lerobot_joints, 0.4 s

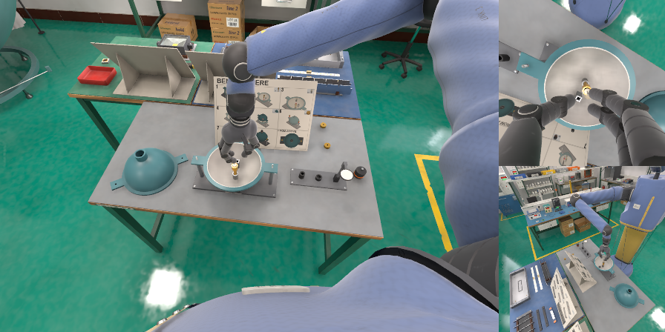R joints 94 33 -113 118 -67 -10 80, 644 -103 186, 7 5 -100, -5 100 4, 21, tips 0 -23 177, 15 21 178, -15 22 178. Torso joints 863. Head -13 55. Camera 127 -22 868, 55 -13 -82, -23 -97 0
{"j1.pos": 94.4, "j2.pos": 33.2, "j3.pos": -112.7, "j4.pos": 118.2, "j5.pos": -67.2, "j6.pos": -10.3, "j7.pos": 79.8, "grip.pos": 14, "thumb_x.pos": 0.0, "thumb_y.pos": -22.6, "thumb_z.pos": 176.6, "index_x.pos": 15.2, "index_y.pos": 21.1, "index_z.pos": 177.7, "middle_x.pos": -15.2, "middle_y.pos": 21.6, "middle_z.pos": 178.4, "t1.pos": 863.2, "pan.pos": -13.3, "tilt.pos": 55.1}

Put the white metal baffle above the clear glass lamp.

{"j1.pos": 96.8, "j2.pos": 38.2, "j3.pos": -114.2, "j4.pos": 124.7, "j5.pos": -66.6, "j6.pos": -16.8, "j7.pos": 63.9, "grip.pos": 14, "thumb_x.pos": 0.0, "thumb_y.pos": -22.5, "thumb_z.pos": 176.7, "index_x.pos": 15.2, "index_y.pos": 21.6, "index_z.pos": 177.8, "middle_x.pos": -15.2, "middle_y.pos": 21.5, "middle_z.pos": 178.4, "t1.pos": 863.5, "pan.pos": -13.3, "tilt.pos": 55.1}
